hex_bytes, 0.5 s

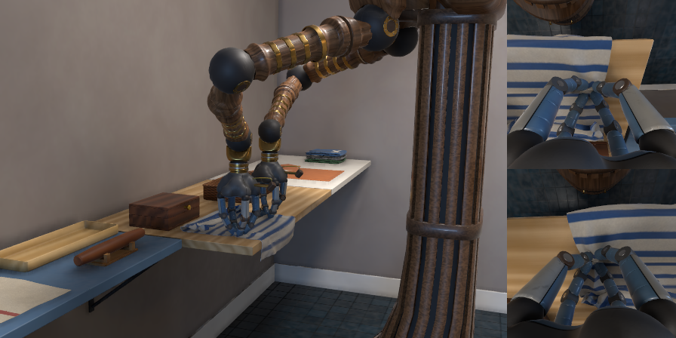R 59 475 2055, 0 100 0, -93 0 -38, 12, tips 0 -10 179, 20 1 179, 1 21 179, -12 1 180. L -42 476 1815, 0 100 0, 38 0 -92, 18, tips 0 16 179, 21 -1 179, 1 -22 179, -11 -1 180. Base. Camera 494, 0 16 99, 100 -1 0

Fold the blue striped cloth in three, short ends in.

800800800800800800FFF8009436FC5F080068A8035EB6899D880765C7FF7FB7FE800800800FFF8006806FA6087FF6AA7F89FE6969CA7FE65C800800800
